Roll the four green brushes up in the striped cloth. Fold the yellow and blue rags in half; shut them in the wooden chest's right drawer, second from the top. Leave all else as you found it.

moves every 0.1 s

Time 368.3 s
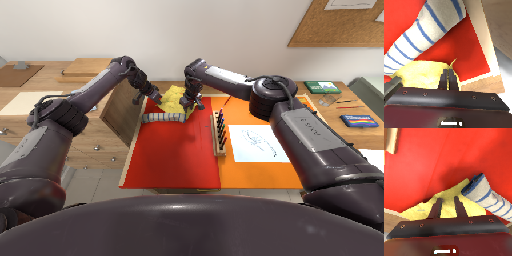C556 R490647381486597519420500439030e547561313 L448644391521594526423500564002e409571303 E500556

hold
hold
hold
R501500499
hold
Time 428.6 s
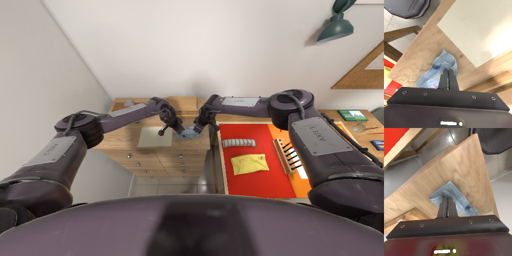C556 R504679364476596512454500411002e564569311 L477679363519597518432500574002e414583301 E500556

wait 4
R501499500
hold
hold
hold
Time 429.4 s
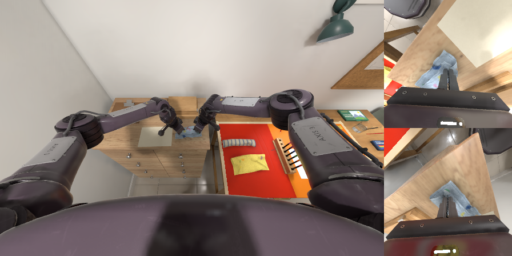C556 R504679365476596512454500411002e564569311 L477679363519597518432500574002e414583301 E500556

R500500498500500499500 L500500498
R500500497500499499500 L499500496
R500501497500498499500 L499501495500500501500
R499502497500497500500 L499502494
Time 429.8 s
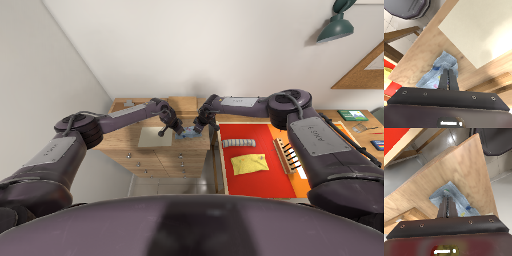C556 R503680364477597512456501410002e563569311 L477680362519597518432500574002e414584301 E500556

R499503496499497500500 L499503494499499501500
R499503497 L499503494
R500503498500498500500 L499503495
R500503497 L499503496
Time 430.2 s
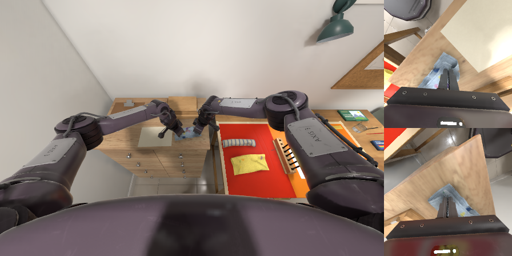C556 R503681364476597510459500409002e562570311 L477681360518597517432500573002e414585300 E500556

R500503498 L500502497
R501502499 L500502497
hold
hold
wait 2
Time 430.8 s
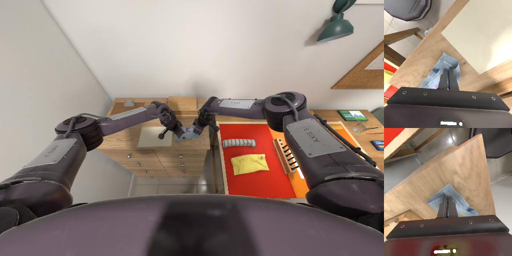C556 R503682364476597510460500409002e561571311 L477682359518597517432500573002e414585300 E500556

R501499498500500499532 L500499499500500500532
hold
hold
hold
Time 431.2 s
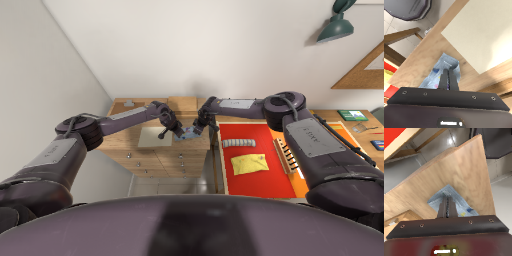C556 R503682364477597510459500409002e561571311 L477682360518597517432500573007e414585300 E500556

hold
hold
hold
hold
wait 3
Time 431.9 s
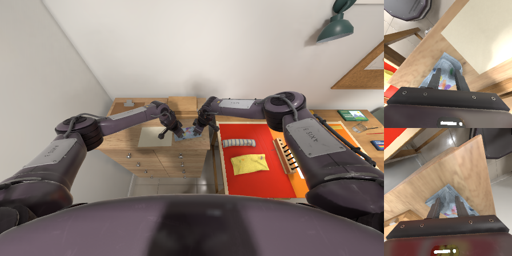C556 R503682364477597510460500409034e561571311 L477682360518597517432500573034e414585300 E500556

hold
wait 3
R501496499 L500495499
R501492499 L500491499
R502487499 L499487499
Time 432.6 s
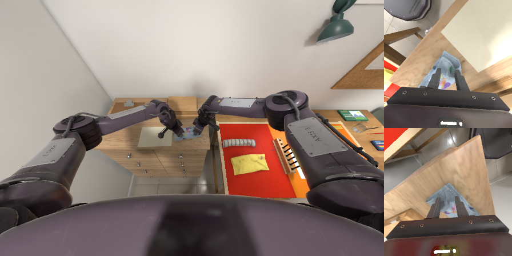C556 R503680364477597510460500409034e562570311 L476680360518597517432500573034e413584300 E500556

R503484499 L498485498
R504483500 L496484499
R505484500 L495484500
R506484502e503490501 L495484501
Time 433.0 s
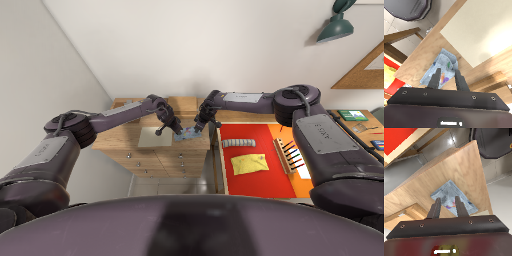C556 R505673364477597510460500409034e565566311 L474673360518597517432500573034e410582300 E500556

R506486502e502490501 L495485500e498491503
R506488502e502494500 L495488500
R504491500e500496500 L497491500
R502495499 L499496499
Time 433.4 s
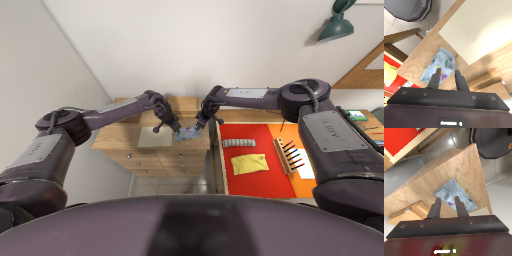C556 R507669366477597510459500409034e568562311 L473669361518597517432500573034e408579300 E500556

hold
hold
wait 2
L500498498
R500498499e499503501 Le502502502
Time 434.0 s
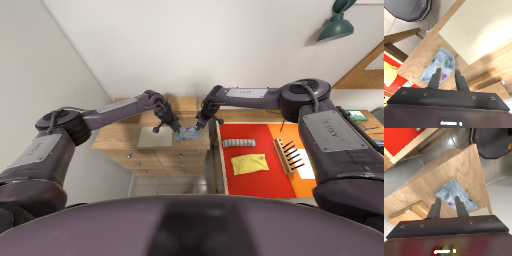C556 R507669365477597510460500409034e568562311 L473668360518597517432500573034e408578300 E500556

Re500504501 L500498499e502505503
Re501505501 Le501507503
Re501506500 Le501508502
Re502508500 Le501510502
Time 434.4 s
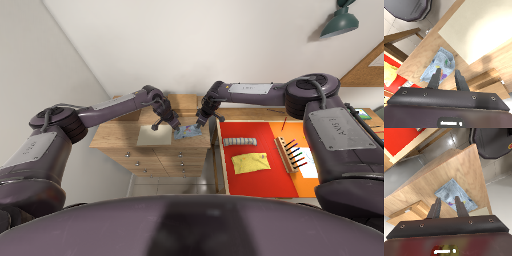C556 R507663366477597510460500409034e569558311 L473662361518597517432500573034e407575301 E500556

Re502508500 Le501510503
Re502509500 Le501511503
Re502509500 L501498499e501512503
Re502510500 Le501513503
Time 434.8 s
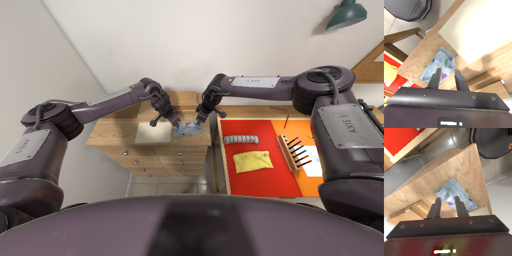C556 R507654366477597510460500409034e571552311 L473654361518597517432500573034e405571301 E500556

Re501511500 Le501513503
Re501510499 Le501512503
Re501510499 Le502511503
Re501510500 Le502511503
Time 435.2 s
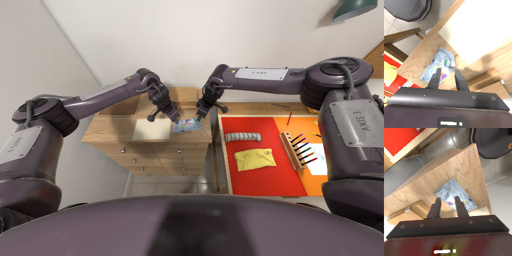C556 R507645366477597510460500409034e573548311 L473645361518597517432500573034e404568302 E500556

Re500508500 Le503510503
R501500498e499508500 L500500498e503509503
Re499507500 Le502507502
R500500498e498506500 L500500499e503505503
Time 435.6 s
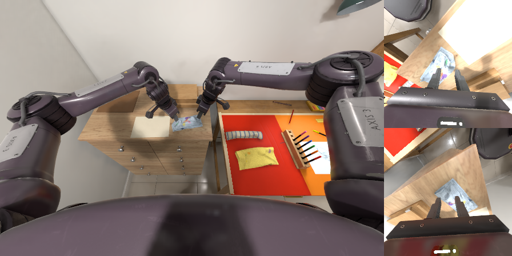C556 R507639366477597510460500409034e574545310 L472639361518597517432500573034e404566302 E500556

R500500499 Le504503503
hold
hold
hold
hold
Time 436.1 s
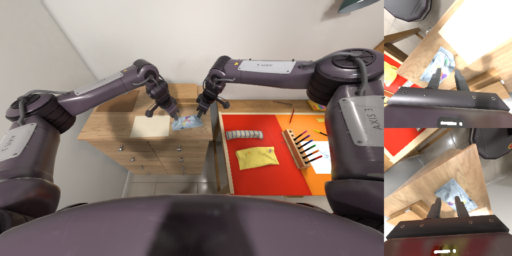C556 R507638366477597510460500409034e574544310 L473638361518597517432500573034e404566302 E500556

R498500499500498500492 L498500495501499500516
R496501500500496500500 L494499491501499499500e492497496
R493501500500495500500 L490498487502499498500e483492491
R490502500500493499500 L487498483503499497500
